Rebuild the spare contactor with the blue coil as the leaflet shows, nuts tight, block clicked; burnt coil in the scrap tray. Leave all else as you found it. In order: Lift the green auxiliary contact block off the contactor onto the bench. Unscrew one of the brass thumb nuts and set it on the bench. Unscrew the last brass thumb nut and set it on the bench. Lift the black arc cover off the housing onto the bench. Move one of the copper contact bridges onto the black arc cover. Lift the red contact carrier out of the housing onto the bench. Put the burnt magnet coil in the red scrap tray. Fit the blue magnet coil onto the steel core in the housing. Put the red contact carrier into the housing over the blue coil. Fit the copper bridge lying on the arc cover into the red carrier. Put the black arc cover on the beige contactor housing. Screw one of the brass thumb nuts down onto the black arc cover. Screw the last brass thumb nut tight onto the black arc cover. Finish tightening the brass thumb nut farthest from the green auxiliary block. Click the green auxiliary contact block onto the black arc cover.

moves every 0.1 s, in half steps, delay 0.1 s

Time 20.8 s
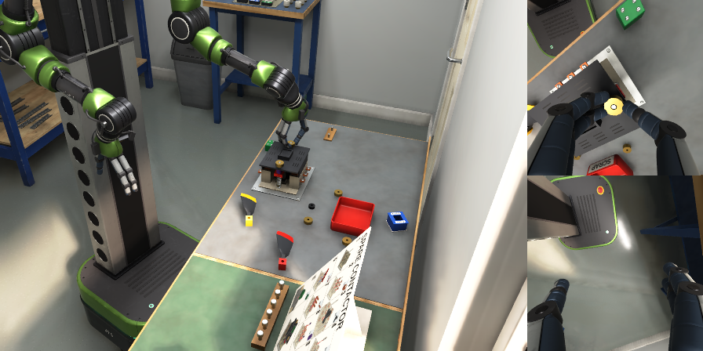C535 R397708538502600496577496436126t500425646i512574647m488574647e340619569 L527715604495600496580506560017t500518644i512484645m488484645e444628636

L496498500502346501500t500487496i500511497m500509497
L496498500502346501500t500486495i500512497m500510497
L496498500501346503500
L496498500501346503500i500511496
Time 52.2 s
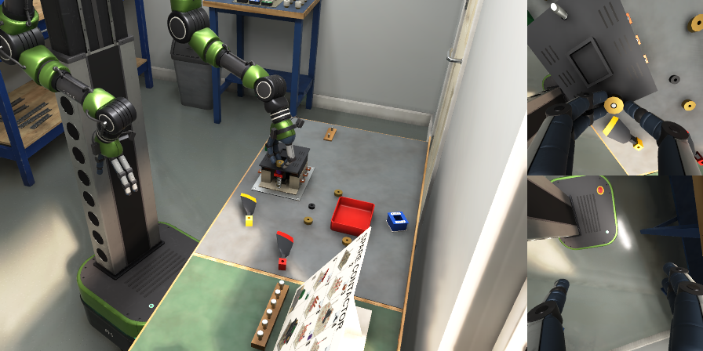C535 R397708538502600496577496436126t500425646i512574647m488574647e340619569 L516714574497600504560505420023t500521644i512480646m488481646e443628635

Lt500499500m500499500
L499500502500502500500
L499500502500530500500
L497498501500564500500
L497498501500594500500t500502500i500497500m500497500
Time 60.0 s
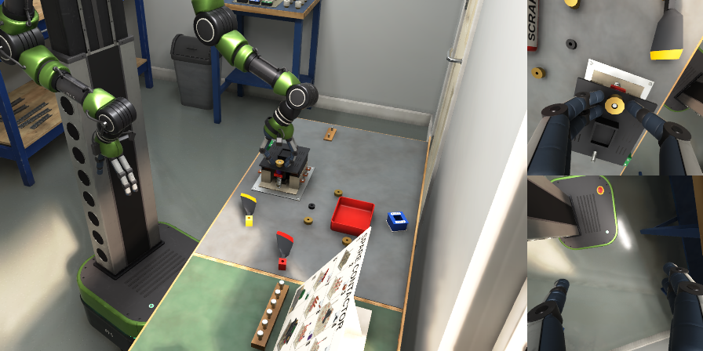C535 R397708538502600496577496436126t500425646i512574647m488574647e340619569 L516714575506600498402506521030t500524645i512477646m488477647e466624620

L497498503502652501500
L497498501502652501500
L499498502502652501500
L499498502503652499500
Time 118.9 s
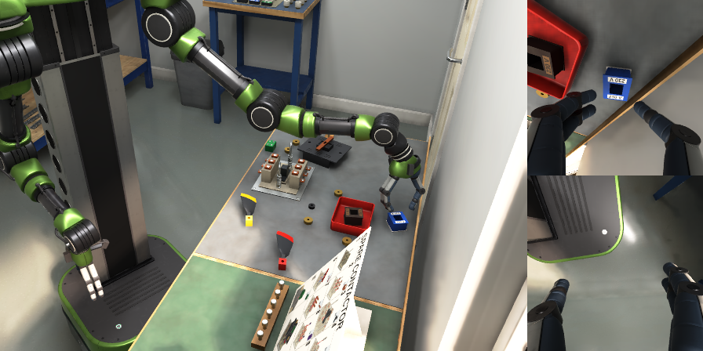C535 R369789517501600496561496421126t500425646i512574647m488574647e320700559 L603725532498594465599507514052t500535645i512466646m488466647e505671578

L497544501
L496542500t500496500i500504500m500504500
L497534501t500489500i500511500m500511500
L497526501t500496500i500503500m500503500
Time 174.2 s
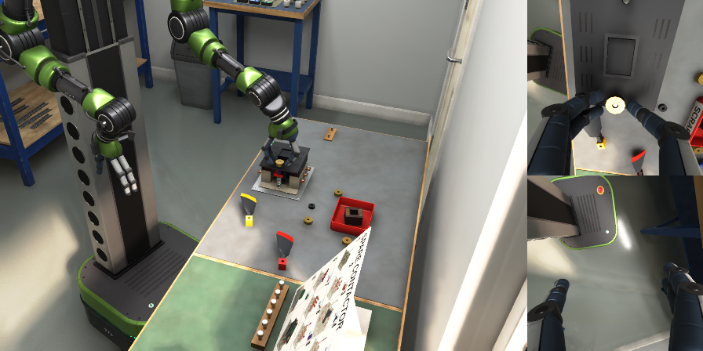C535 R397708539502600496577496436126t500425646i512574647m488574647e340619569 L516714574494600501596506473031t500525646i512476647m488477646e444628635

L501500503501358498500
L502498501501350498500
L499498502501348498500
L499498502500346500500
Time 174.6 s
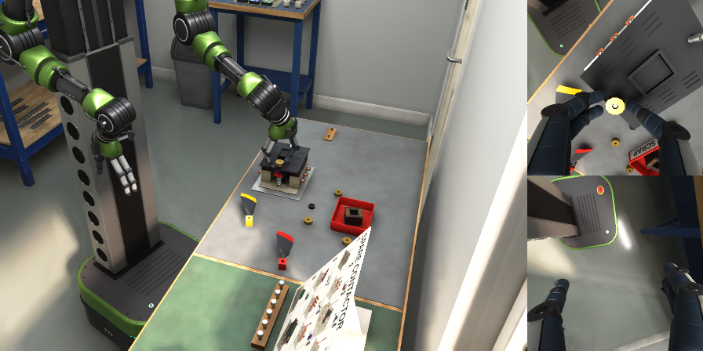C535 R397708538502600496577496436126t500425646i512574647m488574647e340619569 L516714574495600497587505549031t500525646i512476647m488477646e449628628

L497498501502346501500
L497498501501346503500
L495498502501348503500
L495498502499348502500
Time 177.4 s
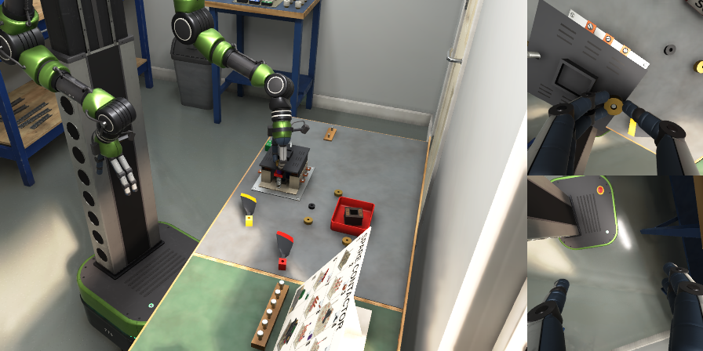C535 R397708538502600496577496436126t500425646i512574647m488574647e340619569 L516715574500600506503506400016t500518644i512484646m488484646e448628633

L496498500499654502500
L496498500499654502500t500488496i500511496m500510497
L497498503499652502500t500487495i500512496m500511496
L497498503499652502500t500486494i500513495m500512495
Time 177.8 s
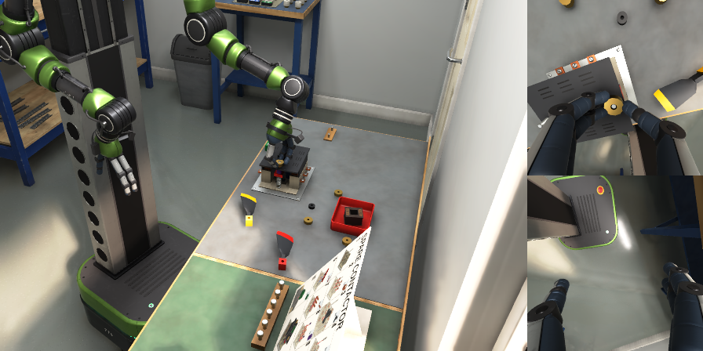C535 R397708538502600496577496436126t500425646i512574647m488574647e340619569 L516715574505600504424506436016t500517644i512484646m488484646e459626626

L497498503501652503500
L499498504502654501500
L499498504502654501500
L499498502502652501500
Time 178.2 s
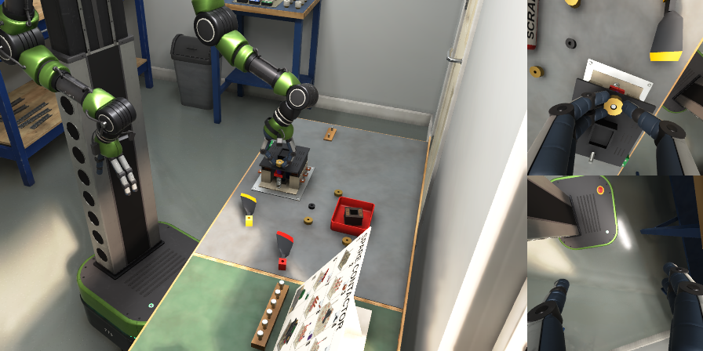C535 R397708538502600496577496436126t500425646i512574647m488574647e340619569 L516715574505600498402505519016t500517644i512484646m488484646e466623619

L501498503503652499500
L501498503501654498500
L502498501501654498500
L502498501501654498500
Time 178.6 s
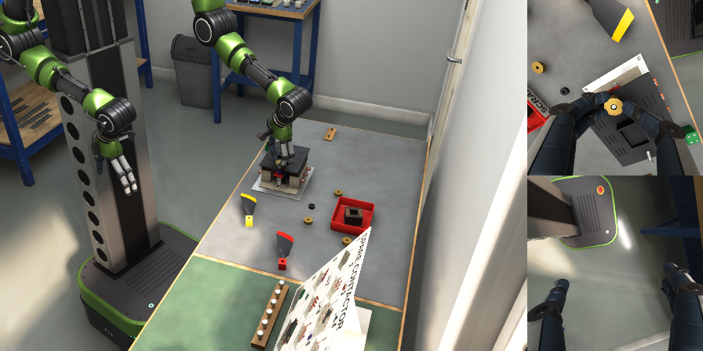C535 R397708538502600496577496436126t500425646i512574647m488574647e340619569 L516715575502600495453505588016t500517644i512484646m488484646e465623616

L502498501501654498500
L503498499501654498500
L503498499500656496500
L501498498500656496500
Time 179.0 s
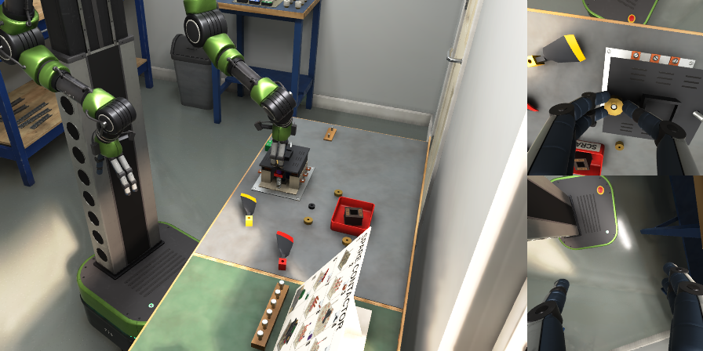C535 R397708538502600496577496436126t500425646i512574647m488574647e340619569 L516715575496600495539506592016t500517644i512485646m488485646e457626620

L501498498499656497500
L500498496499654497500
L500498496497642497500
L499498497497628497500
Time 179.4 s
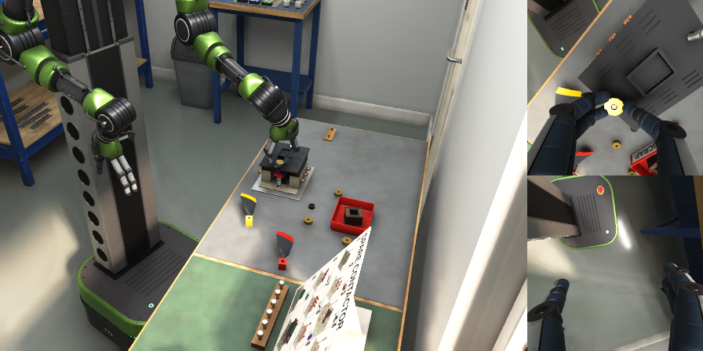C535 R397708538502600496577496436126t500425646i512574647m488574647e340619569 L516715575493600500596507526016t500518644i512485646m488485646e448628630

L499496497495610496500t500489496i500508497m500508497
L499494497497576497500t500496499i500503499m500503499
L499492497497540497500t500501500i500499500m500499500
L498492499t500502500i500498500m500498500
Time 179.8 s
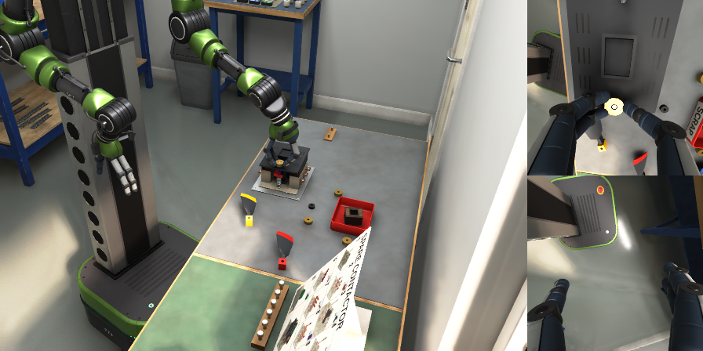C535 R397708538502600496577496436126t500425646i512574647m488574647e340619569 L516715574494600503592506461017t500518644i512484646m488485646e444628635

Lt500503500i500497500m500497500
Lt500503500i500497500m500497500
Lm500497500
Lt500501500i500496500m500496500
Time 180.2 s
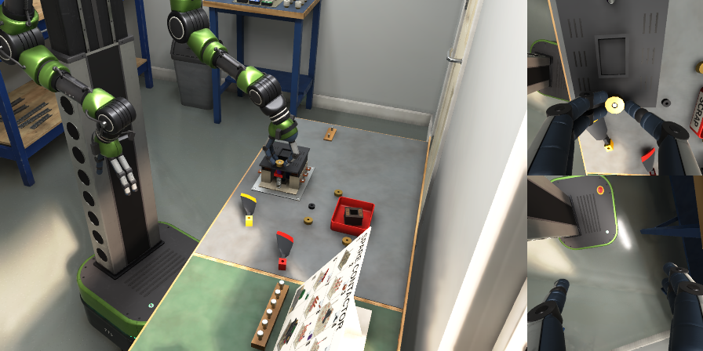C535 R397708538502600496577496436126t500425646i512574647m488574647e340619569 L516714574496600503589505455023t500522644i512481646m488482646e443628636

Lt500501501
L500498500500482500500t500501501i500497500m500497501
L499500502500448500500t500502501
L499500502500416500500
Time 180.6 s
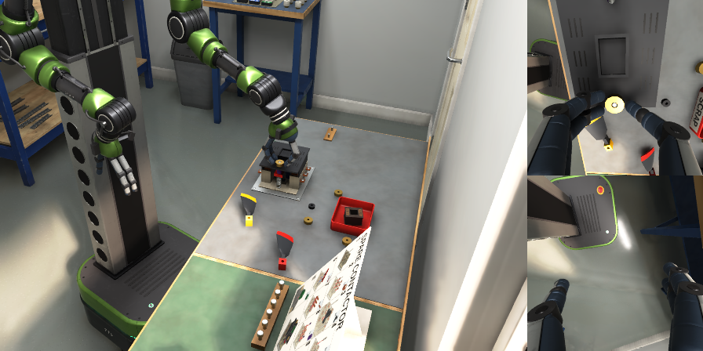C535 R397708538502600496577496436126t500425646i512574647m488574647e340619569 L516714574495600502590505457029t500523645i512477646m488478646e443628636

L499500502500388500500m500499500
L499498502501368498500
L502498501501354498500
L502498501501348498500
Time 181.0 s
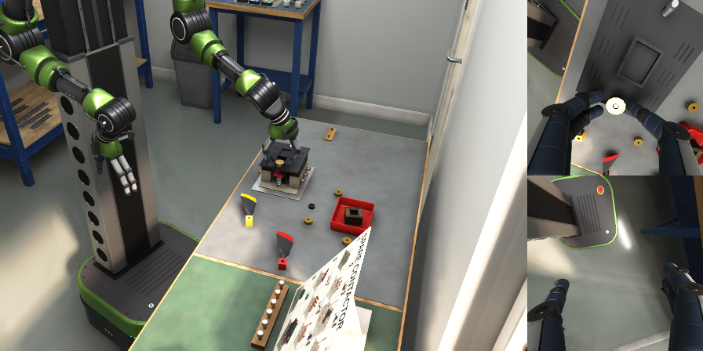C535 R397708539502600496577496436126t500425646i512574647m488574647e340619569 L516714575494600499597506524031t500525646i512477647m488476647e448628630

L500498500501348498500
L497498501501348498500
L495498502502348501500
L497498503501346503500
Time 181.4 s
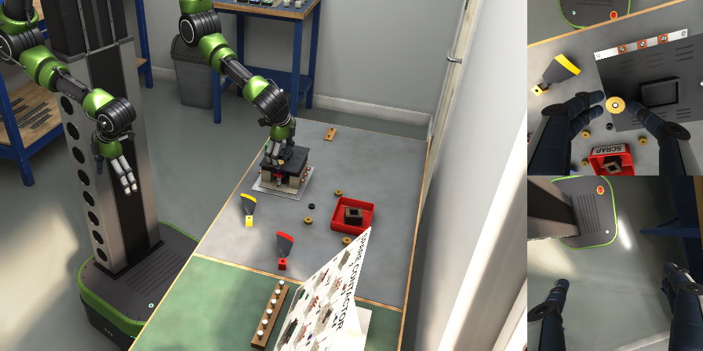C535 R397708538502600496577496436126t500425646i512574647m488574647e340619569 L516714574499600495542505590031t500525646i512477647m488476647e457626620

L497498501499346502500
L497498501499346502500
L496498500499348502500
L497498501501348503500
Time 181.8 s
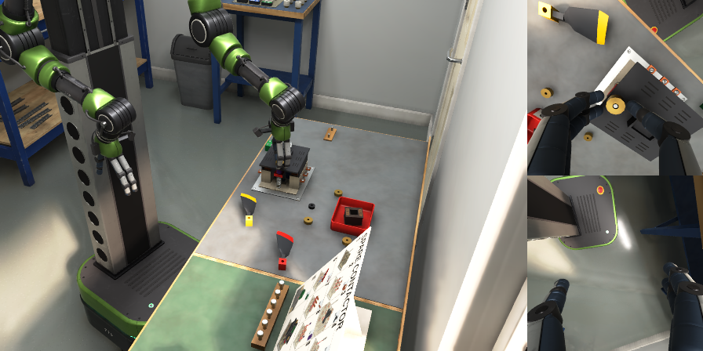C535 R397708538502600496577496436126t500425646i512574647m488574647e340619569 L516714574503600495465506594031t500525646i512477647m488476647e463623616

L497498501499348502500
L497498501499348502500
L497498501499348502500
L498498499499348502500
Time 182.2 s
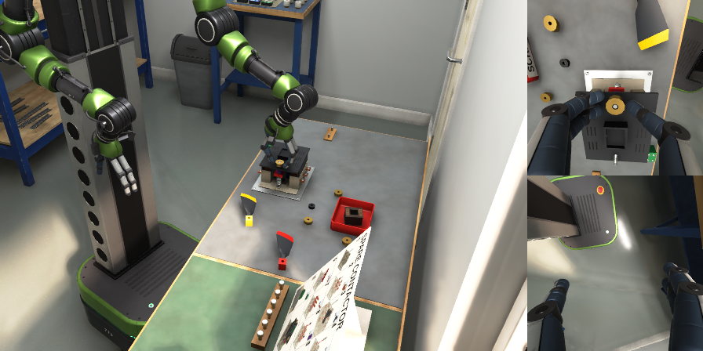C535 R397708538502600496577496436126t500425646i512574647m488574647e340619569 L516714574506600498405506532031t500525646i512477647m488476647e467623618

L498498499499348502500
L498498499500348500500t500499500i500501500m500501500
L498500499498348499500t500496499i500502499m500503499
L498500499498346499500t500499500i500501500m500501500
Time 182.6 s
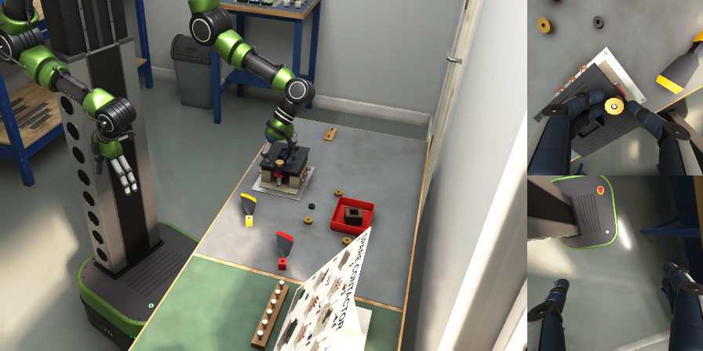C535 R397708539502600496577496436126t500425646i512574647m488574647e340619569 L516714574504600503416506446031t500525646i512477647m488476647e461626625

L499502502498346499500
L501502503498348499500t500499500m500501500
L502502501499358497500t500495500i500504500m500505500
L502500501499372497500i500505500
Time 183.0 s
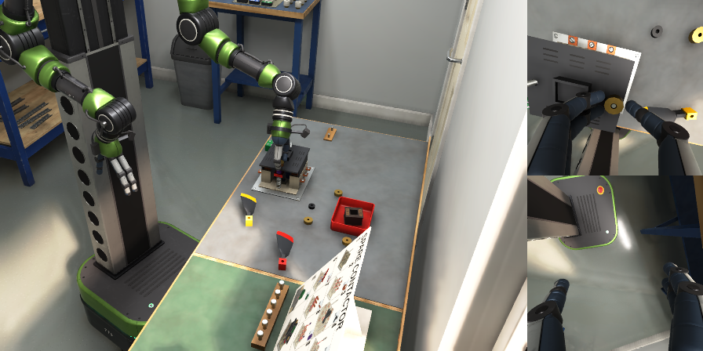C535 R397708538502600496577496436126t500425646i512574647m488574647e340619569 L516715574499600506501506400027t500522645i512478646m488478646e448628633

L501498498499388497500t500495500i500505500m500505500
L501498498497422497500t500501500i500505500m500504500
L501498498499462497500t500496498i500502499m500502499
L498500499499518497500t500489496i500507497m500507497
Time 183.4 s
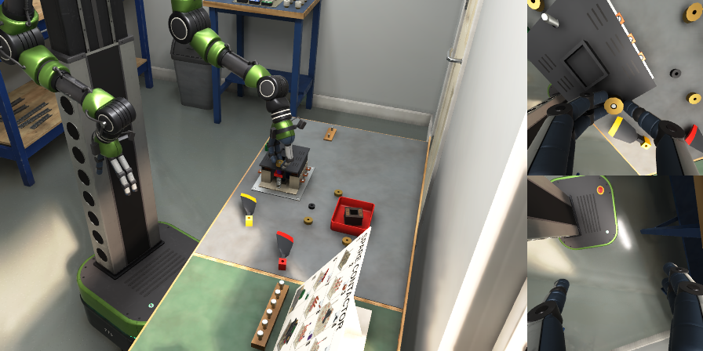C535 R397708538502600496577496436126t500425646i512574647m488574647e340619569 L516715574497600504558505418021t500520646i512482647m488482647e444628636

L496500499500564500500t500483493i500511495m500512495
L496500499500596500500t500489496i500508497m500508497
L496498499500620500500
L496498500500638500500t500489496i500509497m500508497
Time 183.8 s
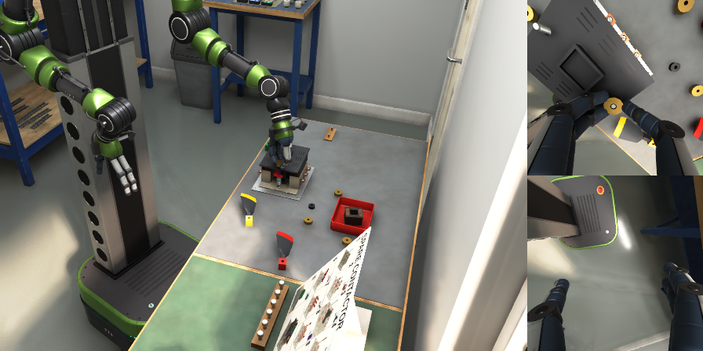C535 R397708538502600496577496436126t500425646i512574647m488574647e340619569 L516715574498600505534505406017t500517644i512482646m488484646e445628634

L496498500500650500500
L496498500499654502500i500510497
L497498501499654502500t500487495i500511496m500510497
L497498501499652502500t500486494i500512495m500511496
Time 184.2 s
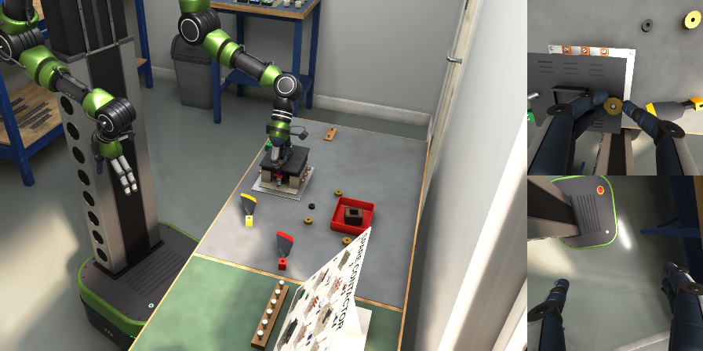C535 R397708538502600496577496436126t500425646i512574647m488574647e340619569 L516715574503600505453506412017t500517644i512482646m488484646e454627629

L497498501499652502500
L499498502501652503500i500512496
L499498502502652501500
L501498503502654501500
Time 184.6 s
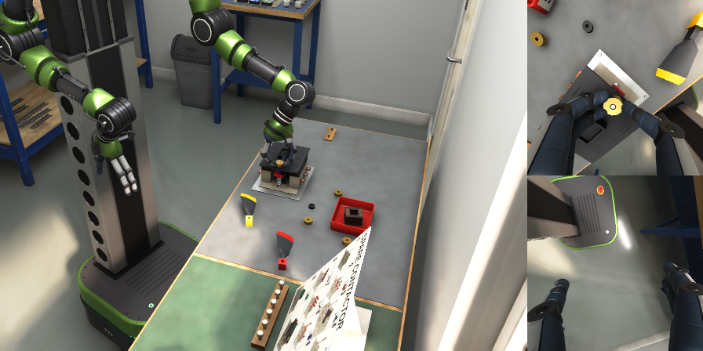C535 R397708539502600496577496436126t500425646i512574647m488574647e340619569 L515715574505600500402505481016t500516644i512483646m488484646e464624622

L501498503502654501500
L501498503503654499500
L502498501501654498500
L502498501501654498500
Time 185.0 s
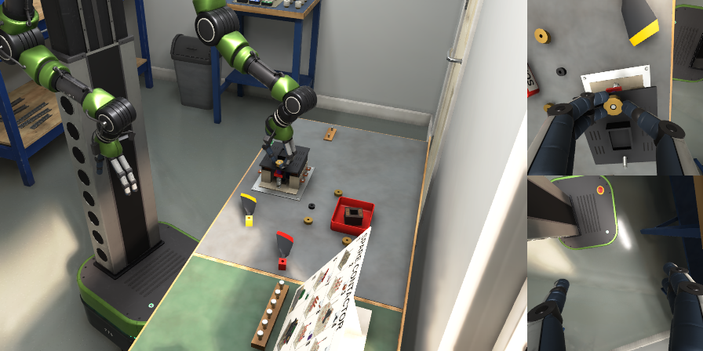C535 R397708539502600496577496436126t500425646i512574647m488574647e340619569 L516715575503600496424505565016t500517644i512483646m488484646e467622616

L503498499501654498500
L503498499501654498500
L503498499501654496500
L503498497501654496500
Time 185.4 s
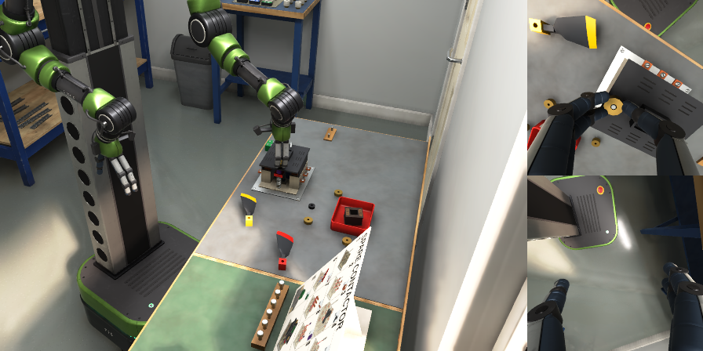C535 R397708539502600496577496436126t500425646i512574647m488574647e340619569 L516715575499600494503506600016t500517644i512484646m488484646e461624617

L501498496500656496500
L501498496499656497500
L500498496499656497500
L500498496499652497500
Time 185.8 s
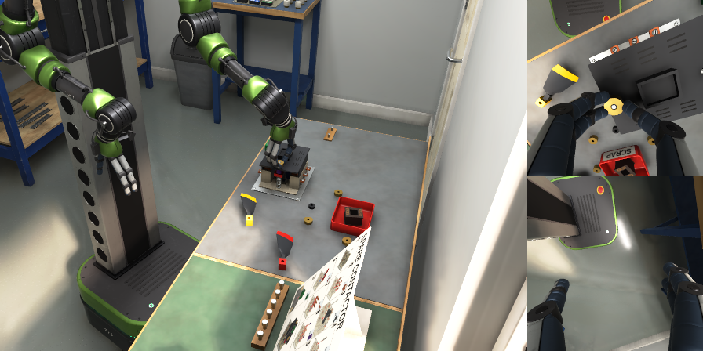C535 R397708538502600496577496436126t500425646i512574647m488574647e340619569 L516715575494600497580506560016t500517644i512484646m488485645e452627626

L500498496497638497500
L500498496497624497500
L500496496495602496500
L499496497495564496500
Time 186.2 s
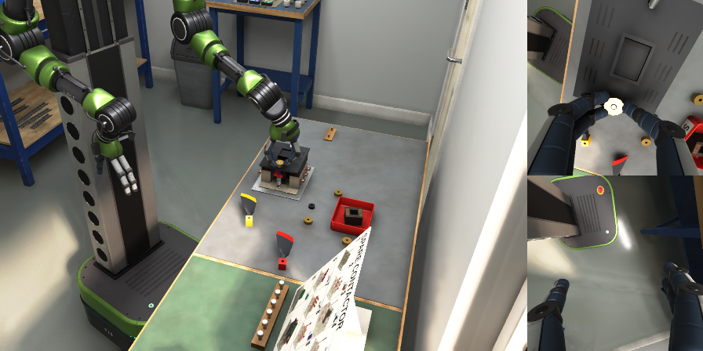C535 R397708539502600496577496436126t500425646i512574647m488574647e340619569 L517715574494600503596507474016t500517644i512484646m488485645e445628634

hold
L501496498497510497500
hold
hold
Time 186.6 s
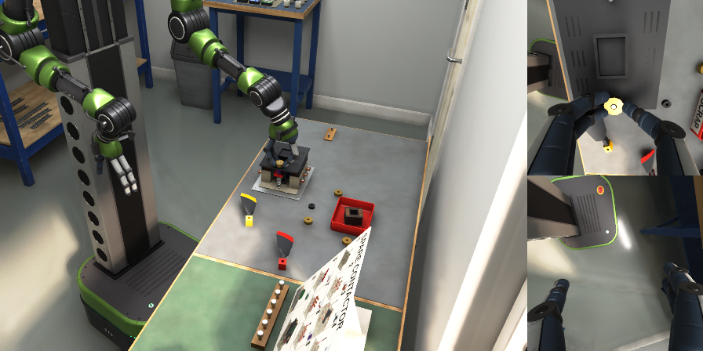C535 R397708539502600496577496436126t500425646i512574647m488574647e340619569 L517715574495600502589505455016t500517644i512484646m488485645e443628635

hold
L499498497500498500500t500488496i500509497m500509497
Lt500495499i500504499m500504499
Lt500501500i500499500m500499500
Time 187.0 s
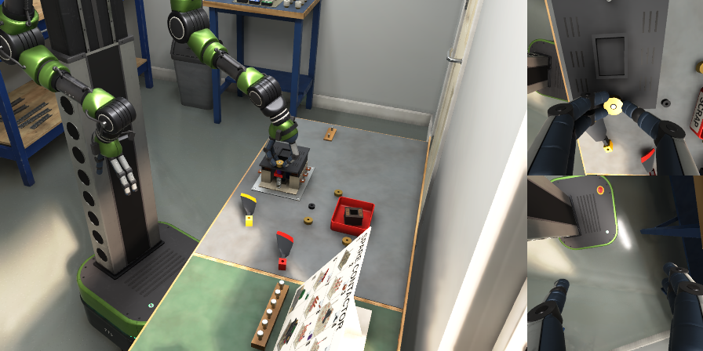C535 R397708539502600496577496436126t500425646i512574647m488574647e340619569 L517715574496600502589505455016t500517644i512483646m488484646e443628635

L498494499t500502500i500499500m500498500
L498480499t500503500i500498500m500497500
L499464504500494500500t500503500i500498500m500497500
L501452513500468500500
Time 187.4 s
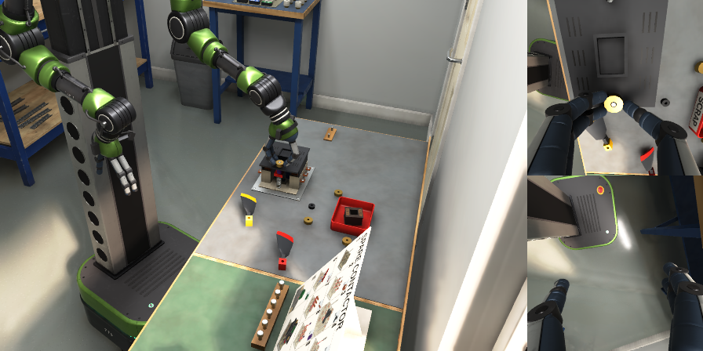C535 R397708538502600496577496436126t500425646i512574647m488574647e340619569 L517712574496600502590505456023t500520645i512480646m488481646e443628636

L502454529500434500500t500502500i500498500m500497500
L505462543500398500500t500502500i500498500
L508472552500374500500i500498500m500498500
L511482556500362500500t500502500i500498500m500498500
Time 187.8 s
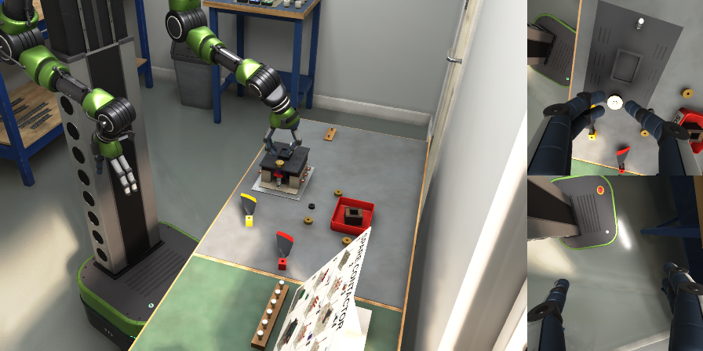C535 R397708538502600496577496436126t500425646i512574647m488574647e340619569 L517706579495600500600505494027t500523645i512478646m488478646e441628637

L510488557501356498500t500502501
L510494557501354498500
L510496557499354497500
L508500559497356497500
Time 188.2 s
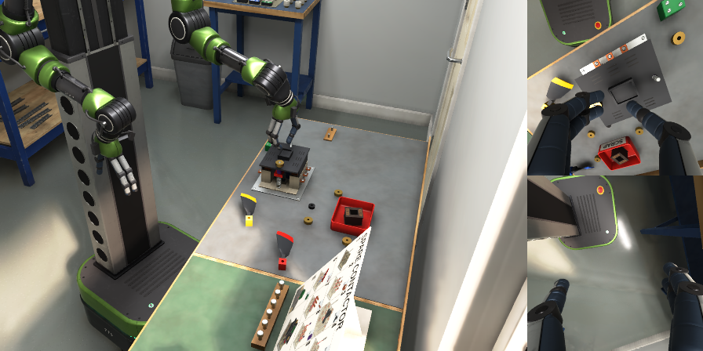C535 R397708538502600496577496436126t500425646i512574647m488574647e340619569 L519704589498600495563505577031t500525646i512477647m488477646e446628634

L508502559495356496500
L508506559493356497500
L508506559491356496500
L508508559491356496500
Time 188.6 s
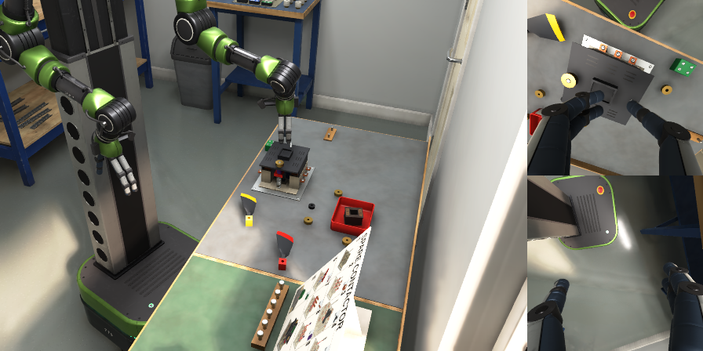C535 R397708538502600496577496436126t500425646i512574647m488574647e340619569 L521705597505600492494509599031t500525646i512477647m488477646e449628632

L508510559490356498500
L508514559487356499500
L508516559487356499500
L508518557489356502500
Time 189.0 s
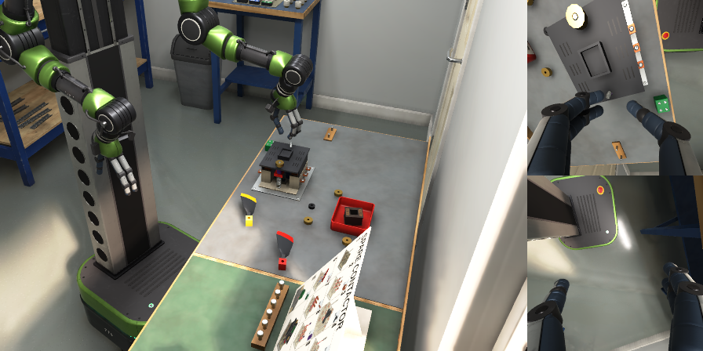C535 R397708538502600496577496436126t500425646i512574647m488574647e340619569 L523707607513599493422515561031t500525646i512477647m488477646e452628633

L508520557491356507500
L508524557491356512500
L508530557493358512500
L508538557495358513500
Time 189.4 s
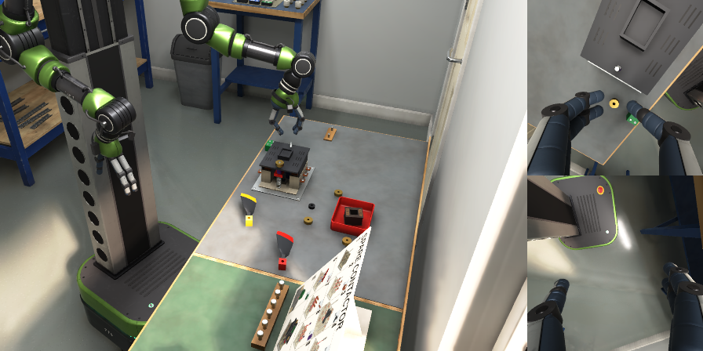C535 R397708539502600496577496436126t500425646i512574647m488574647e340619569 L524711617513599499403512481031t500525646i512477647m488477646e453628635

L509546555496360511500
L507556550496372509500
L503564542498392506500
L502560529499430504500
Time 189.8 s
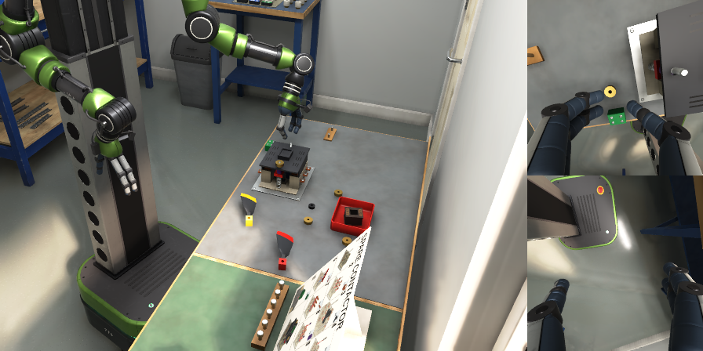C535 R397708539502600496577496436126t500425646i512574647m488574647e340619569 L526719626504600504445506416031t500525646i512477647m488477646e454628637

L501550515499462502500
L500532504
L499518502502496501500
hold
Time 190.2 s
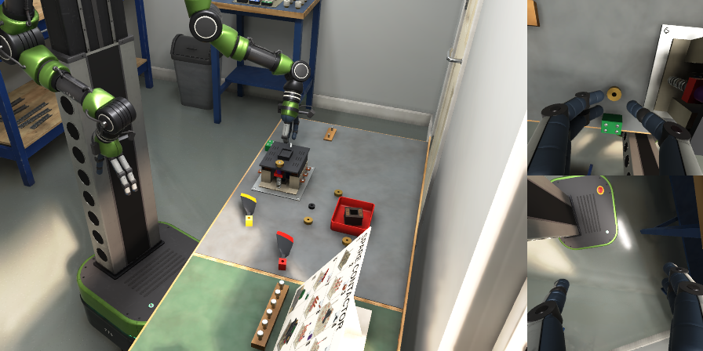C535 R397708539502600496577496436126t500425646i512574647m488574647e340619569 L526727629502600504467505406031t500525646i512477647m488477646e457627638

hold
hold
L497514501
L497530503
L497542503
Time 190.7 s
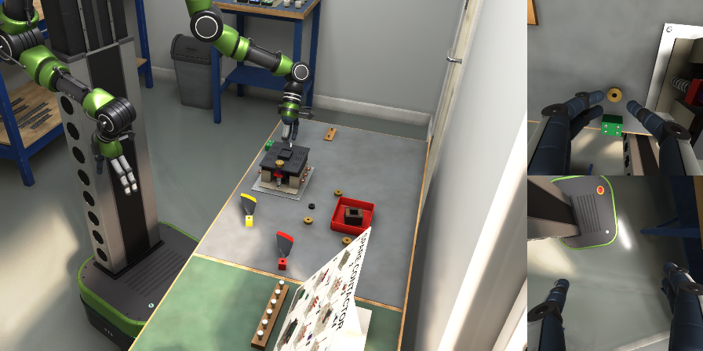C535 R397708539502600496577496436126t500425646i512574647m488574647e340619569 L526728629501600505467505406031t500525646i512477647m488477646e458627638

L499544502t500495500i500504500m500503500
L498538499i500505500m500504500
L500530500t500495500i500505500
L498518499t500495500i500505500m500504500
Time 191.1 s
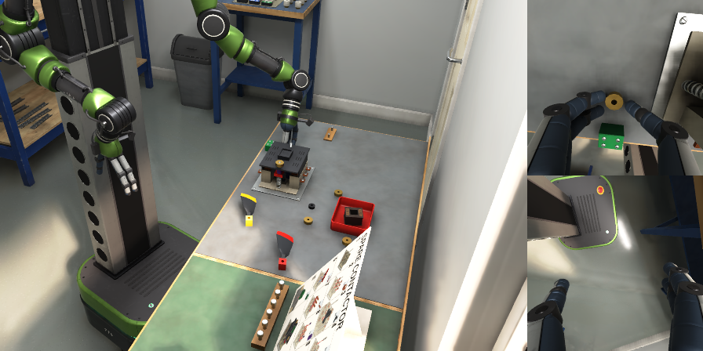C535 R397708539502600496577496436126t500425646i512574647m488574647e340619569 L526736629501600505467505406024t500521646i512480647m488479646e464626639

Lt500496500i500504500m500504500
Lt500499500m500504500
Lt500497499i500502499m500501500
Lt500493497i500505498m500503498
